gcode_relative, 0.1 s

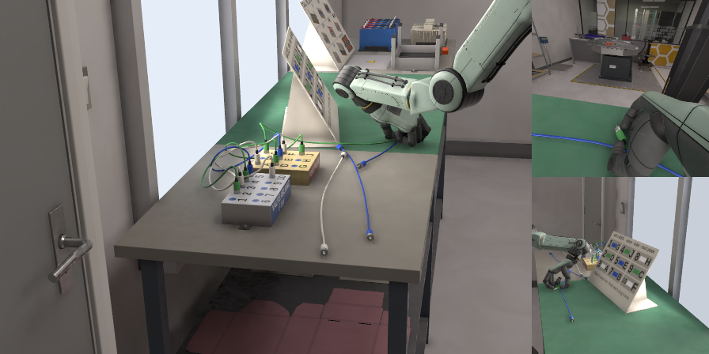R 388 -441 0, -10 -48 -87, -98 20 1, 14, tips 22 33 128, 23 81 131, 8 52 90, -13 48 80. Base. Camera 274 1637 673, 23 -91 -35, -97 -23 -4

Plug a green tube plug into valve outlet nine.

G91 G1 X0.0 Y0.0 Z0.0 A0.0 B0.0 C0.0 S14.8
